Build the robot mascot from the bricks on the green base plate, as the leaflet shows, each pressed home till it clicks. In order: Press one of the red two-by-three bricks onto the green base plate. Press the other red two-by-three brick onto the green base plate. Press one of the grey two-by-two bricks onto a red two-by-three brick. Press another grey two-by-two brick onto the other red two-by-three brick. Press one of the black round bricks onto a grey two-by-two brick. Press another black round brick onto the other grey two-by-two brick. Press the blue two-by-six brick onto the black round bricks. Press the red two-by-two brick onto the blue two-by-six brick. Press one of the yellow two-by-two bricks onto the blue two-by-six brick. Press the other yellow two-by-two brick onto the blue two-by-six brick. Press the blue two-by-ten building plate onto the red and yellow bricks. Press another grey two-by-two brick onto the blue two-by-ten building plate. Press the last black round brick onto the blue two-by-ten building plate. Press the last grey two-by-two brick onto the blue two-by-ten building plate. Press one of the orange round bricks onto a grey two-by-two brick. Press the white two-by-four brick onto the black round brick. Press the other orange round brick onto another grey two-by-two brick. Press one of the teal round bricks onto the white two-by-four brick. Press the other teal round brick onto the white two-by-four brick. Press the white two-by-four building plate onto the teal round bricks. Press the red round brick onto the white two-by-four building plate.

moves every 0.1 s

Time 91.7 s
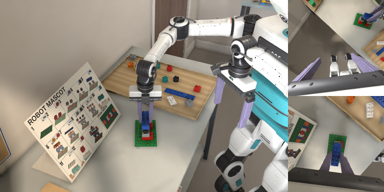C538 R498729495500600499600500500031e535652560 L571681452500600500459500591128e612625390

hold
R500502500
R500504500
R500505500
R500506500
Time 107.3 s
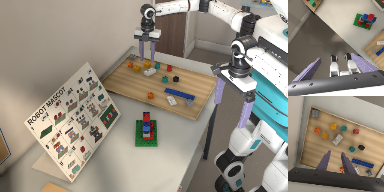C538 R501719602499600495595500470045e575649622 L571681452500600500459500591128e612625390

R502512551502504499500
R501514550503505499500
R501517546503505500500
R501520538502504500500
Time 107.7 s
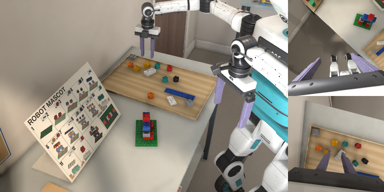C538 R502726623500600498593499463045e577649623 L571681452500600500459500591128e612625390

R501522530502503500500
R500523518502503500500
R500521507
R500515502
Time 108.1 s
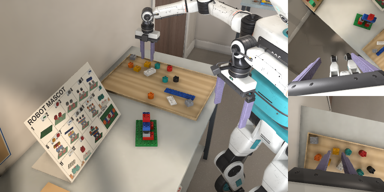C538 R502736630500600499592499460045e575650622 L571681452500600500459500591128e612625390

R500509501
R500504500
hold
hold
hold
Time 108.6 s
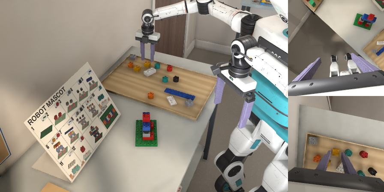C538 R502738630500600500592500460045e574651622 L571681452500600500459500591128e612625390

hold
R500506500
R500512500
R500515500
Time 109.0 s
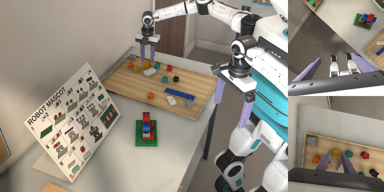C538 R502741630500600499592500460045e574651621 L571681452500600500459500591128e612625390

R500515500
R500512500
R499507500
R500503500
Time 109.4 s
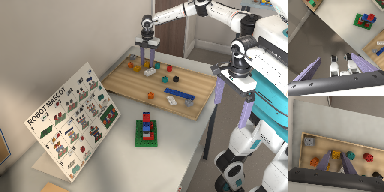C538 R502745630500600500592500460045e572652620 L571681452500600500459500591128e612625390

hold
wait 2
R500500500500500500460
R500500500500500500460
R500500500500500500460
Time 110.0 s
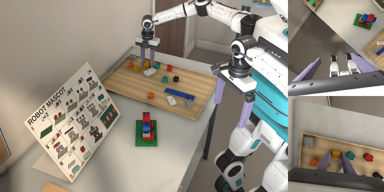C538 R502745630500600500592500460031e572652620 L571681452500600500459500591128e612625390

R500500500500500500469
hold
hold
R500497500
R500491500
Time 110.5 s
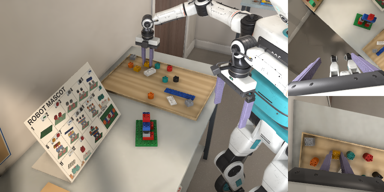C538 R502744630500600500592500460031e572652620 L571681452500600500459500591128e612625390

R500482499
R500471497500499500500
R500464488500498500500
R499463473500496499500
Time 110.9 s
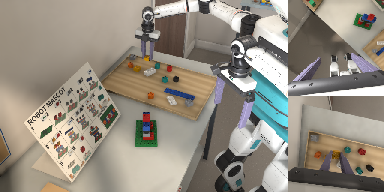C538 R502731626499600500593500462031e576650622 L571681452500600500459500591128e612625390

R499467461500495499500
R499474454500495499500
R499480451500495499500
R498484448500495499500
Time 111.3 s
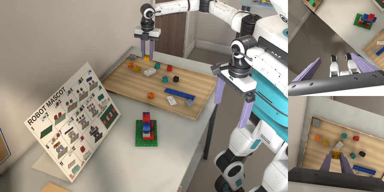C538 R502721608500600500595500469031e575649622 L571681452500600500459500591128e612625390

R497486447499496500500
R498488447499496500500
R499490447499496500500
R498491446499496499500
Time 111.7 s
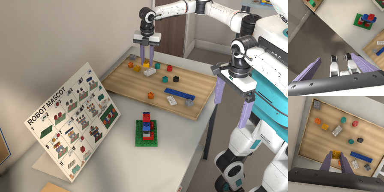C538 R501715582500600500597500475031e568649618 L571681452500600500459500591128e612625390

R498492446499495499500e476497482 Le500500500
R498493447500495500500
R498494446500496500500
R499495446499496500500
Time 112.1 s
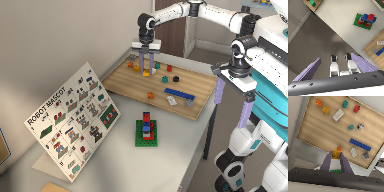C538 R500712561500600500598500481031e557649609 L571681452500600500459500591128e612625390

R498496446499496500500
R498496446500495500500
R498497446500495500500
R498498446499496500500e479496465 Le500500500
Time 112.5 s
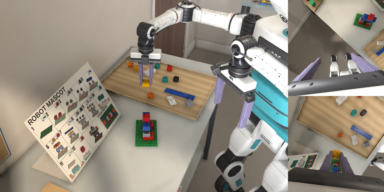C538 R499710534501600500599499489031e546649595 L571681452500600500459500591128e612625390

R498499447499496500500
R498500447499495501500
R498504450500495501500
R498507456500495501500
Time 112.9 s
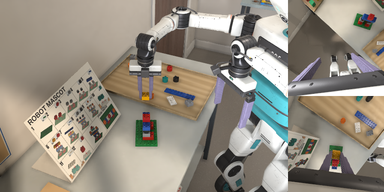C538 R498711511501600500600499496031e538648577 L571681452500600500459500591128e612625390

R499511467499496500500
R499517481499497500500
R499517492
R500512497
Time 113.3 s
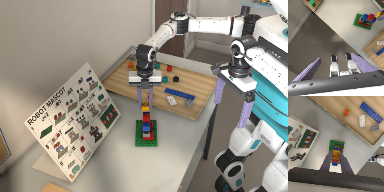C538 R498718504501600500600499500031e536651568 L571681452500600500459500591128e612625390

R500507499500499500500
R500503500
hold
hold
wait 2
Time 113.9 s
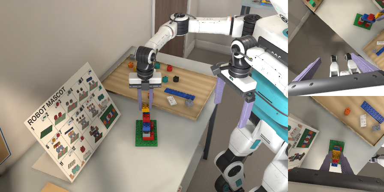C538 R498719503501600500600499501031e536651568 L571681452500600500459500591128e612625390

hold
hold
R502507500
R504514499500501500500
R503513499
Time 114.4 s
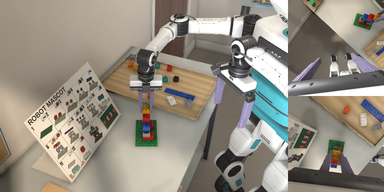C538 R499723503501600500600499500031e536653568 L571681452500600500459500591128e612625390

R501509499
hold
hold
hold
R499500500
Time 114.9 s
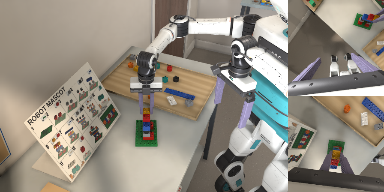C538 R499724503501600500600499500031e536654568 L571681452500600500459500591128e612625390

hold
hold
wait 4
R500502500
R500504500
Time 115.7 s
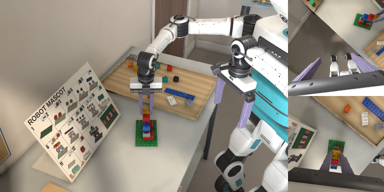C538 R499725503501600500600499500031e536654568 L571681452500600500459500591128e612625390

R500506500
R500507500
R500510500
R500512500
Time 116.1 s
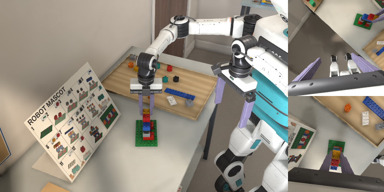C538 R499726503500600500600500500031e536655568 L572681452500600500459500591128e612625390

R500511500
R500511500
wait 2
R500506500
R500502500
R500501500
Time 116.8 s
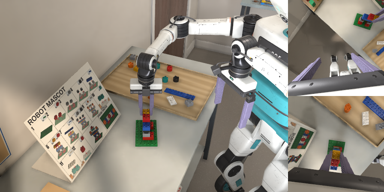C538 R499726503500600500600500500031e536655568 L571682452500600500459500591128e612625390

hold
hold
hold
R500501500500500499513
hold
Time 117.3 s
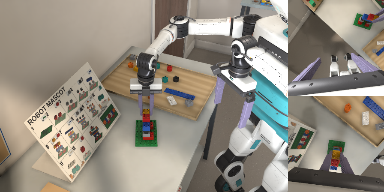C538 R499726503501600500600499500031e536655568 L571681452500600500459500591128e612625390

hold
R501501500500500500500
hold
hold
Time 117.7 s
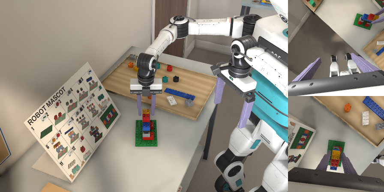C538 R499726503501600500600499500044e536655568 L571681452500600500459500591128e612625390

R500499500
R500494500
R499488501
R499479507500497500500
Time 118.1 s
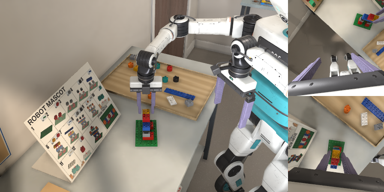C538 R499723503501600500600499501044e536654568 L571681452500600500459500591128e612625390

R499474515500493500500
R497478530500489500500
R495488545500487500500
R495494553500487500500
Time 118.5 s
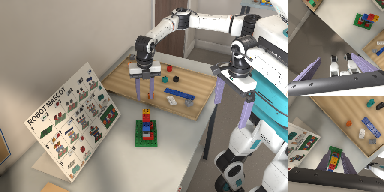C538 R498715516500600500599500515044e539650579 L571681452500600500459500591128e612625390

R495498554500487500500
R495500553500488500500e516497534
R495501553501489499500e517496531
R495501553501489500500
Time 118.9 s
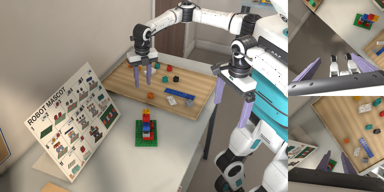C538 R495714540501600500594500533044e546649595 L571681452500600500459500591128e612625390

R495502553500489500500
R495503553500489500500
R495504553501489500500
R495505553501490500500
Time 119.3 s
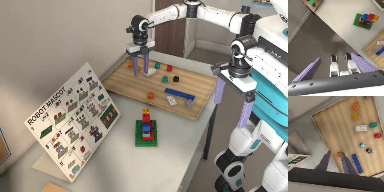C538 R493716566500600500586500551044e555649606 L571681452500600500459500591128e612625390

R495506553500490500500
R495507553500489500500
R494508553501489500500
R494509552501489501500
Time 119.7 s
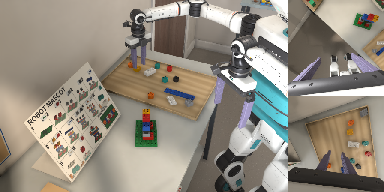C538 R490719590501600500577500564044e561650612 L571681452500600500459500591128e612625390

R495510552500488501500
R495513551500488500500
R495517548501488500500
R496521541501488501500
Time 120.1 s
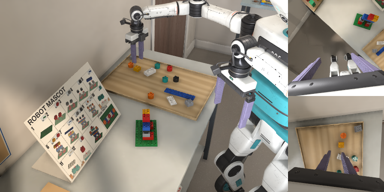C538 R488726612501600499564500577044e563651614 L571681452500600500459500591128e612625390

R497524532501489501500
R498524519501492501500
R498523508501496500500
R499517502500498500500
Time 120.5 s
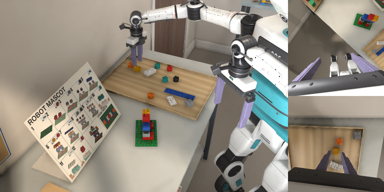C538 R488736619501600500556500583044e561654612 L571681452500600500459500591128e612625390

R500510500
R500504500
hold
hold
hold
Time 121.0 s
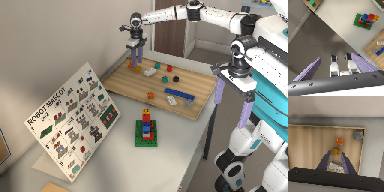C538 R488738619500600500555500583044e561655611 L571681452500600500459500591128e612625390

hold
R500506500
R499512500
R499516499
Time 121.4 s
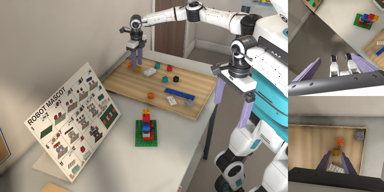C538 R487740619500600500555500583044e560656611 L571681452500600500459500591128e612625390

R500515500
R500511501
R500507500
hold
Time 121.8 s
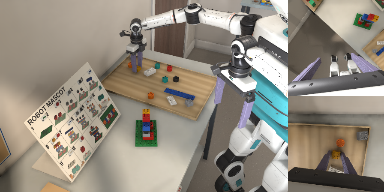C538 R488746619500600500555500583044e559658609 L571681452500600500459500591128e612625390

hold
hold
R500500500500500500460
R500500500500500500460
R500500500500500500460
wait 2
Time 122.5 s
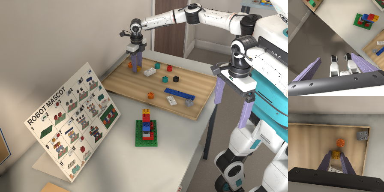C538 R487746619500600500555500583038e559658609 L571681452500600500459500591128e612625390

R500500500500500500469
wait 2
R500497500
R500492500
R500483499500501500500
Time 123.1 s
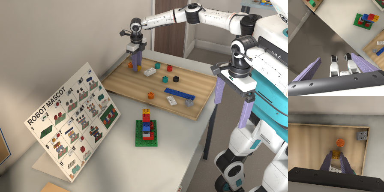C538 R487744619500600500555500583031e559657610 L571681452500600500459500591128e612625390

R500472497500502500500
R501465489500505500500
R503464475500508500500
R503468463500510499500e504488505
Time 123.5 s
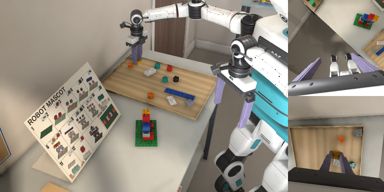C538 R488730613499600500562500579031e563653614 L571681452500600500459500591128e612625390

R504474456500511499500
R504479452500511499500
R504484451499510499500
R504487449499510500500
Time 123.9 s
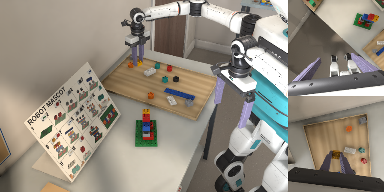C538 R490720593500600500574500568031e562650613 L571681452500600500459500591128e612625390

R505489449499510500500
R504489448499509499500
R504491448500509499500
R504492448500509500500
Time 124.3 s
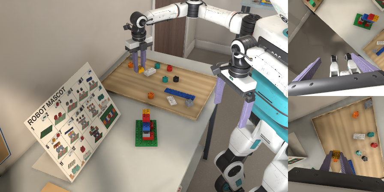C538 R492715570500600500583499556031e556650607 L571681452500600500459500591128e612625390

R504493449499509500500e483496482
R504493448499509500500
R504494448500510500500
R505496448500510500500
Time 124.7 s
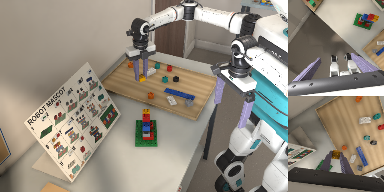C538 R494712547500600500590500544031e548649598 L571681452500600500459500591128e612625390

R505496448499509500500
R504496448499509500500
R504497448499509500500
R504498448500510500500e485495463 Le500500501
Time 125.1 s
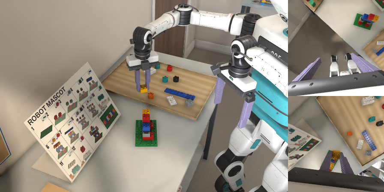C538 R495711526500600500595500532031e541649584 L571681452500600500459500591128e612625390

R504498448500510500500
R504499448499510500500
R504502448499510500500
R504505452500511500500
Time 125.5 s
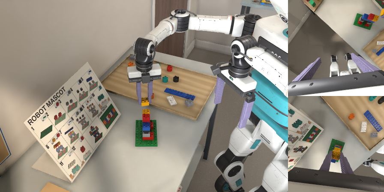C538 R498711500501600500599499515031e536647565 L571681452500600500459500591128e612625390

R504507458500511501500
R503511470499509501500
R501516483499506500500
R500517493499504500500
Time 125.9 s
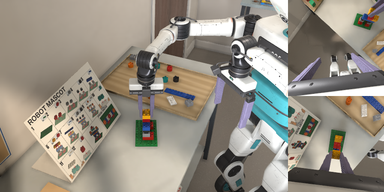C538 R499715487501600500600499501031e535650553 L571681452500600500459500591128e612625390

R500512498
R500507499
hold
hold
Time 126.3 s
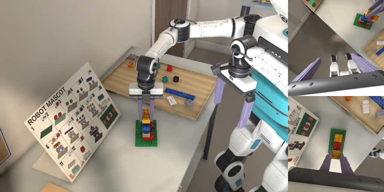C538 R499719486500600499600500499031e535651552 L571681452500600500459500591128e612625390

hold
hold
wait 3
R500507501
R500514502
